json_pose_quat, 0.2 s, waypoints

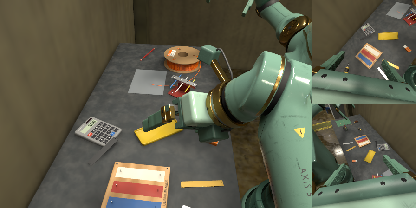R 316 -274 1266, 39 66 -64, 92 -33 22, 110. L 444 209 1182, 57 -38 -73, -80 -46 -38, 110. Camera 437 552 1507, 10 -78 -62, -99 -13 0
{"right": {"position": [0.316, -0.274, 1.266], "rotation": [0.157, -0.713, -0.557, -0.395], "gripper": 0.110}, "left": {"position": [0.444, 0.209, 1.182], "rotation": [0.002, -0.772, 0.519, -0.367], "gripper": 0.110}}

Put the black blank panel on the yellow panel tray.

{"right": {"position": [0.316, -0.274, 1.268], "rotation": [0.156, -0.714, -0.557, -0.395]}, "left": {"position": [0.444, 0.209, 1.184], "rotation": [0.002, -0.771, 0.519, -0.368]}}
